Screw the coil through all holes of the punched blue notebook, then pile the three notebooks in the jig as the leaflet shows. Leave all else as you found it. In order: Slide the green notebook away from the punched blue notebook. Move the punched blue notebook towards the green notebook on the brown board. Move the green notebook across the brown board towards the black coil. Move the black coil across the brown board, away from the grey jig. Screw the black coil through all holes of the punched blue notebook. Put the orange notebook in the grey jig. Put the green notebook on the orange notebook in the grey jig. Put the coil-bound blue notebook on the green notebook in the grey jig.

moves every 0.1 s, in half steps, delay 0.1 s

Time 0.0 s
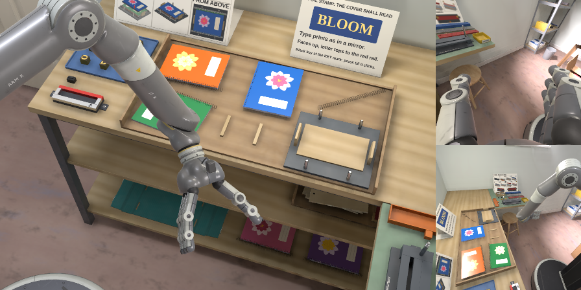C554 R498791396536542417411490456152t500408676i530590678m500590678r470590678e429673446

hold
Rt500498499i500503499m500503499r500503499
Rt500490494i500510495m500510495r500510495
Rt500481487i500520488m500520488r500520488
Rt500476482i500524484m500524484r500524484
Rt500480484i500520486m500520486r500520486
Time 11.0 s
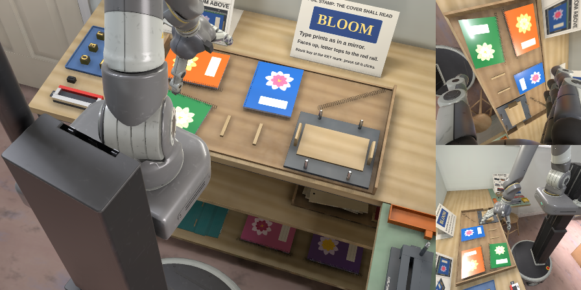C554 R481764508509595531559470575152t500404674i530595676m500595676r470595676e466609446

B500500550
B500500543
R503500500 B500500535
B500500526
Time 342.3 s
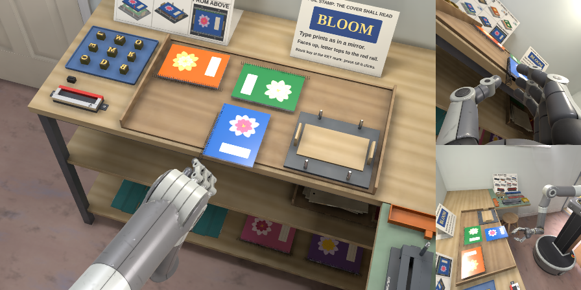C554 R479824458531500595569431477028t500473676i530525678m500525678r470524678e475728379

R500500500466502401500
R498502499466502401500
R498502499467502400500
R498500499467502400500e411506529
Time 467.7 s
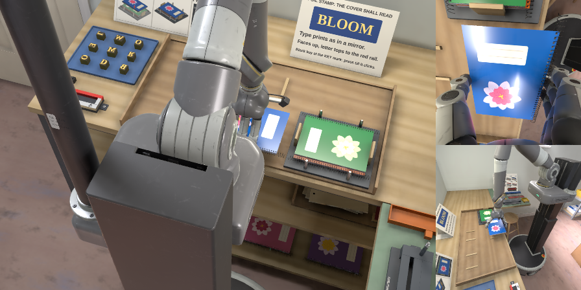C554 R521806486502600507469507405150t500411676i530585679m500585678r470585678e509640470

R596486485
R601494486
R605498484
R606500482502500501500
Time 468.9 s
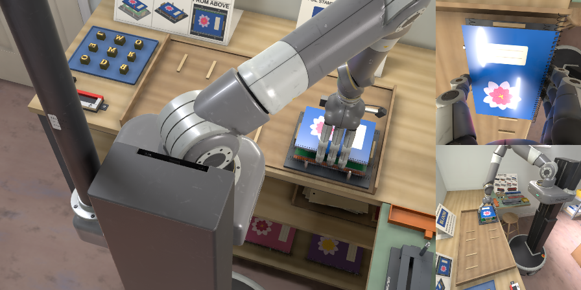C554 R579808476502600507470507405150t500411676i530585679m500585678r470585678e568649429

R500512503e499508507
Re498504506
hold
R498500499
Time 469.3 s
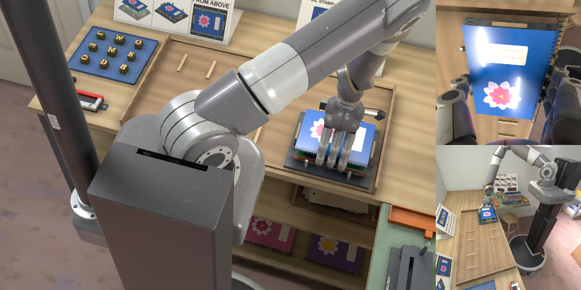C554 R579810477502600507470508405150t500411676i530585679m500585678r470585678e569652429

hold
hold
R500498500m500488504
hold
hold
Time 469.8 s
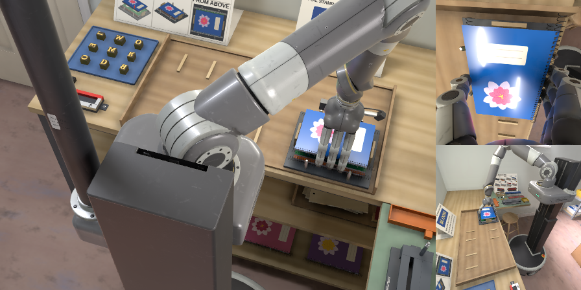C554 R579810477502600507470508405150t500411676i530585679m500585678r470585678e569652430

hold
hold
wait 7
R500500500503500500500
R500502500504500498500
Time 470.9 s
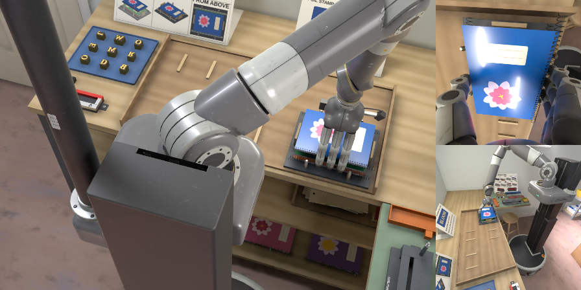C554 R579810477502600508470508405150t500411676i530586679m500585679r470585678e569652430

R500506497505500497500
R500510497507500498500
R500514497
R500518497
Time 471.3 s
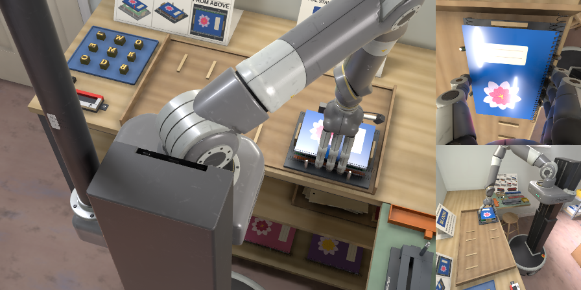C554 R579812476504599512470512406150t500411676i530585679m500585679r470585678e567652432

R500516500
R499514502501500498500
R500508500
R499504502
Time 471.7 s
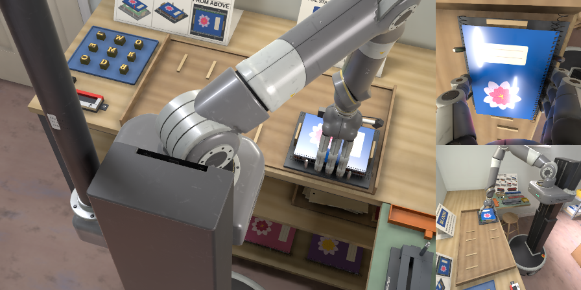C554 R579816476504599512470513405150t500412676i530586679m500586679r470586678e567654434

R502502501
hold
hold
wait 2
Rt500511504i500495502m500494502r500495502
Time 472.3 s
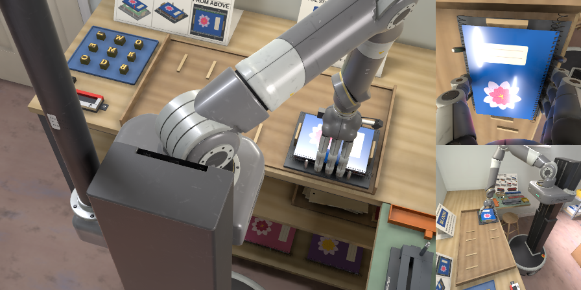C554 R579816476504599512470513406150t500412676i530586679m500586679r470586678e566655436

Rt500501500i500500501m500500501r500500501
Rt500499500i500501500m500502500r500501500
Rt500497500i500502500m500502500r500502500
Rt500496500i500503499m500503500r500503500
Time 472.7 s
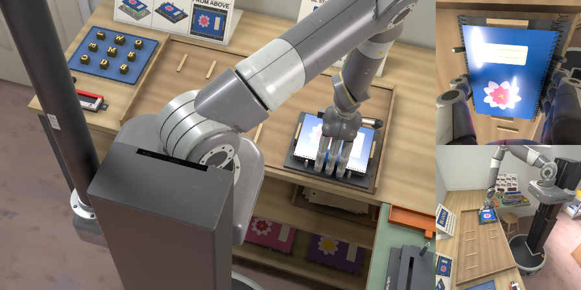C554 R579816476504599512470513406152t500410676i530588679m500588678r470587678e566655436

Rt500494498i500506497m500506498r500506498
Ri500505498r500505498
Rt500497498r500504498
Ri500502499m500502499
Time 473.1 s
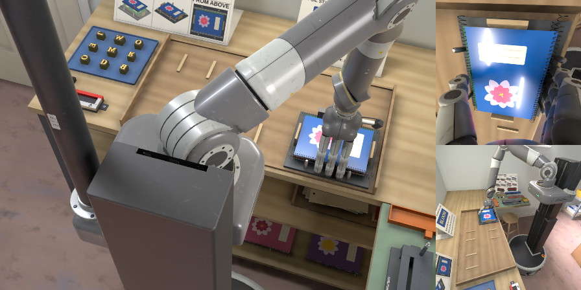C554 R579816476504599513470513406152t500405675i530593676m500593677r470593677e566655436

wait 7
R500498500
R500492500
R500480500
R498464499
